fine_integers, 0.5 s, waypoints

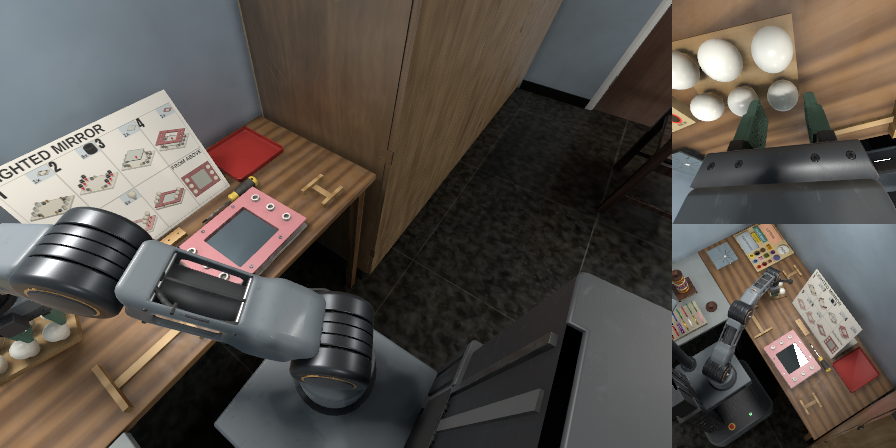R 576 273 861, -1 0 -100, -30 -95 0, 46. Base. Head -55 53. Camera -17 106 1454, 35 -50 -80, -82 -57 0
57564,27331,86059,-31047,4778,101,4632,0,0,0,-9585,9209

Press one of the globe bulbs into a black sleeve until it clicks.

57577,27439,84460,-31009,4945,93,4632,0,0,0,-9572,9208
